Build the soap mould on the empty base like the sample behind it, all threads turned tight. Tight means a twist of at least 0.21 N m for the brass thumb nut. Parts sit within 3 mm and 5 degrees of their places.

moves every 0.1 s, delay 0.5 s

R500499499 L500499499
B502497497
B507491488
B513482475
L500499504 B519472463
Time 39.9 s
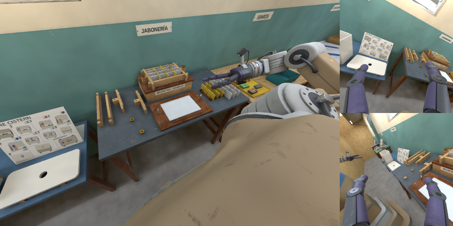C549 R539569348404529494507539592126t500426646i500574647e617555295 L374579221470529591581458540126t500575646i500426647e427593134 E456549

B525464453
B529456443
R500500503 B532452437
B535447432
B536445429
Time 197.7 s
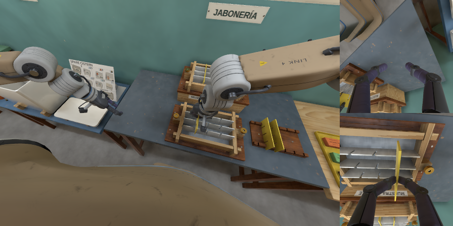C557 R533620318504595530403496525000t500494645i500508646e575526286 L433622332527594522437500577040t500529646i500472647e370540291 E515557

R502506500
R502503502
R501503501501499500500
R500505498502499500500
R500505496503500500500
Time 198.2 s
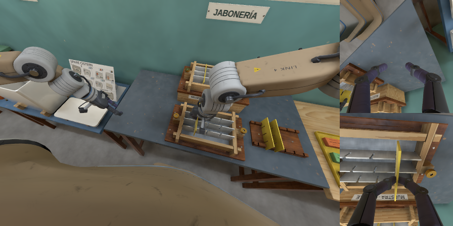C557 R533625318503595530403495525000t500494645i500507646e575530286 L433622332527594522437500577040t500529646i500472647e370540291 E515557

R500504496503500499500
R500504496503500499500
R500505497
R501507498502500500500
R501507498
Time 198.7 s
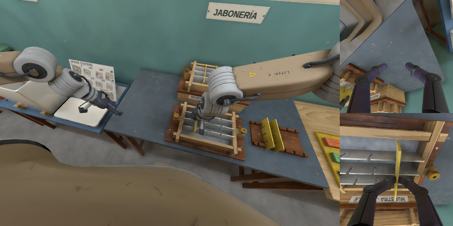C557 R533628319503595532403495524000t500494645i500507646e575532287 L433622332527594522437500577040t500529646i500472647e370540291 E515557

R501504498
hold
hold
hold
R500504499
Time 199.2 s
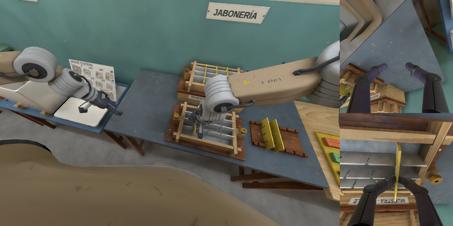C557 R533632318504593535403495524000t500494645i500507646e574535287 L433622332527594522437500577040t500529646i500472647e370540291 E515557

R500509499
R500510498
R501508499
hold
R501500498
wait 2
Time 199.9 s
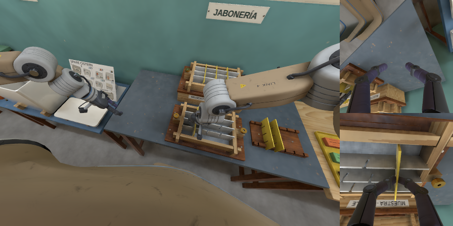C557 R533635318504593535403495524000t500494645i500507646e573538287 L433622332527594522437500577040t500529646i500472647e370540291 E515557

Rt500512494i500480489
Rt500499500i500499500
Rt500498500i500502500
Rt500496500i500504500
Rt500493500i500506500
Rt500493500i500507500
Rt500495501i500504501
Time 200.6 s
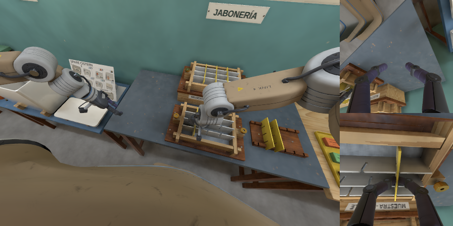C557 R533636318504593536403495524000t500493645i500508646e573539287 L433622332527594522437500577040t500529646i500472647e370540291 E515557

hold
hold
hold
R500494499
R500486499e498488500
